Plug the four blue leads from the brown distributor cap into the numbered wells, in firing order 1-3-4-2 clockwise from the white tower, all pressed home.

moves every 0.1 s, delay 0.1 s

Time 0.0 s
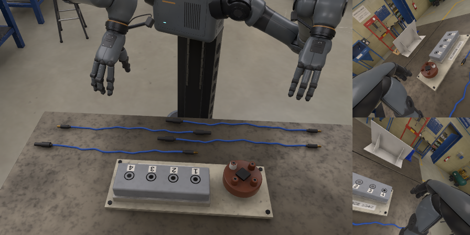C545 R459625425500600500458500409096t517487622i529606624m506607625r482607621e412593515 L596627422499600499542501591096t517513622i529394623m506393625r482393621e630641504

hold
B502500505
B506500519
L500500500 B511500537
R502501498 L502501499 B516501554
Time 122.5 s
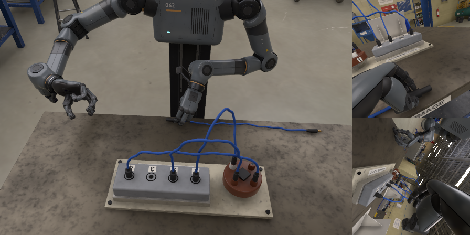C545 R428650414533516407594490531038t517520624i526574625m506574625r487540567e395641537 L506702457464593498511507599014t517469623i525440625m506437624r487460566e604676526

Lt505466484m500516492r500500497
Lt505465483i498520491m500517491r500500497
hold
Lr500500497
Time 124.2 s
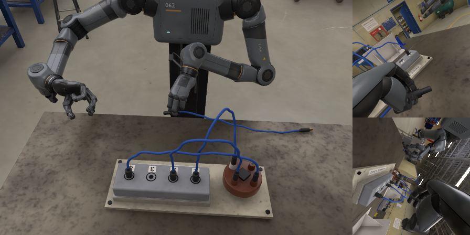C545 R428650414533516407594491531038t517520624i526574625m506574625r487540567e395641537 L502678445490598483537519591010t516467622i524443624m506438624r486458556e594675497

L490494471489510488500
L490494471490510488500e494484469
L490494472491510488500e495483470
L491494472490510487500
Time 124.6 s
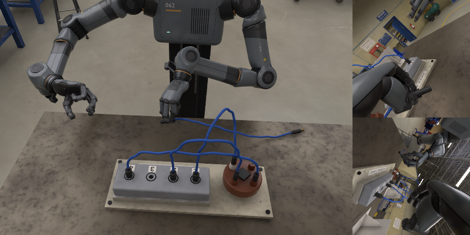C545 R428650414533516407594491531038t517520624i526574625m506574625r487540567e395641537 L498675432504595468554525580010t516467622i524443624m506438624r486458556e591670484

L491493472489510488500
L491492472489510489500
L491493471489510489500
L491493471488510489500
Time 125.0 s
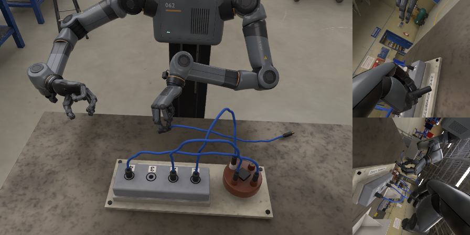C545 R428650414533516407594491531038t517520624i526574625m506574625r487540567e395641537 L494672419515587453570525567010t516467622i524443624m506438624r486458556e589663474

L491493471487510490500
L491493472487510491500
L493493475488511490500
L495493479489511489500t507466483i499517493r500499500e504481486
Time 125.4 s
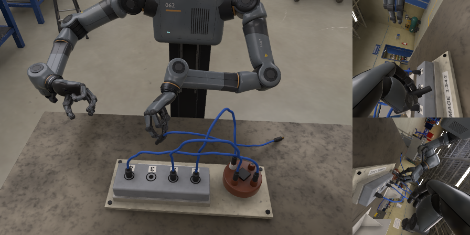C545 R428650414533516407594490531038t517520624i526574625m506574625r487540567e395641537 L490668406520574435582524552010t516467622i524443624m506438624r486458556e587656466

L497492483489511489500
L499493486490511489500
L499494487490511490500
L500495487489511490500
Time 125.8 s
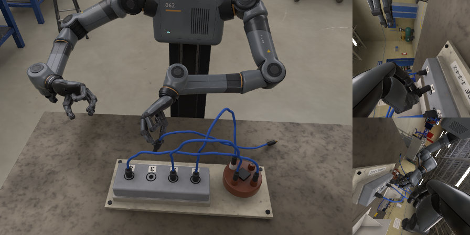C545 R428650414533516407594491531038t517520624i526574625m506574625r487540567e395641537 L488665398519558421593516534009t519467623i525442624m506439624r486457556e589648461

L499496484488512490500
L498498479489512491500
L495501474491509493500
L494507471494506495500t502466483m500515492
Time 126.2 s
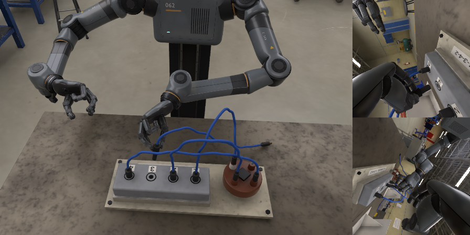C545 R428650414533516407594491531038t517520624i526574625m506574625r487540567e395641537 L487662390512542410599506516009t519466622i525442624m506440623r486457556e591643459

L494509474
L495509479
L497505487500501500500
R500499501
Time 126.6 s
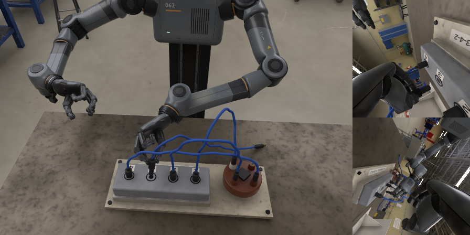C545 R428650414533516407594490531038t517520624i526574625m506574625r487540567e395641537 L485666378509536407599502511009t519466622i524442624m506440624r486457556e587643457

L500500500
hold
hold
hold
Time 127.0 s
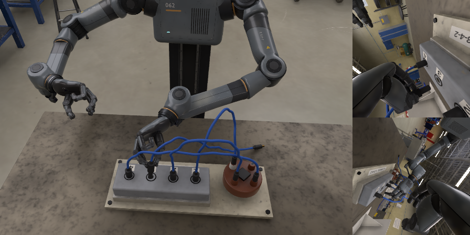C545 R428650415533516407594491531038t517520624i526574625m506574625r487540567e395641537 L484666377508536407600502510009t519466622i524442624m506440624r486457556e586643457

hold
hold
hold
L499503505503500498500
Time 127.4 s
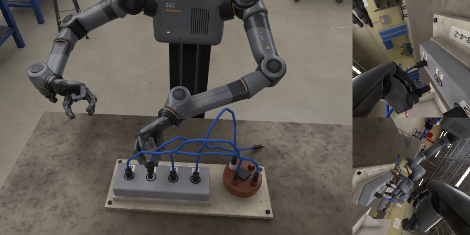C545 R428650415533516407594491531038t517520624i526574625m506574625r487540567e395641537 L484666377508536407600502510009t519466622i524442624m506440624r486457556e586643457

L498507509507500496500
L498508508507500496500t502466483
L499508505505500497500
L500505502503500498500
